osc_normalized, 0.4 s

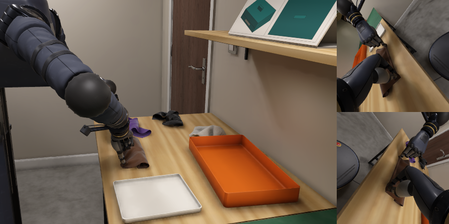R 334 -105 27, 21 1 -98, -3 100 0, 0, tips 15 41 125, 18 54 126, 6 45 63, -11 43 56, -22 42 51. L 325 79 27, 21 0 -98, -3 100 0, 0, tips 14 -44 125, 16 -57 126, 7 -45 63, -10 -43 56, -22 -42 51. Base. Camera 265 -1173 520, 20 94 -28, 98 -20 2

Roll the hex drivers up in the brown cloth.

[0.020, -0.003, -0.030, 0.000, 0.000, 0.000, 1.00, 0.000, 0.000, 0.000, 0.000, 0.000, 0.000, 0.000, 0.000, 0.000, 0.000, 0.000, 0.000, 0.000, 0.000, 0.000, 0.018, 0.004, -0.037, 0.000, 0.000, 0.000, 0.99, 0.000, 0.000, 0.000, 0.000, 0.000, 0.000, 0.000, 0.000, 0.000, 0.000, 0.000, 0.000, 0.000, 0.000, 0.000, 0.000, 0.000, 0.000]
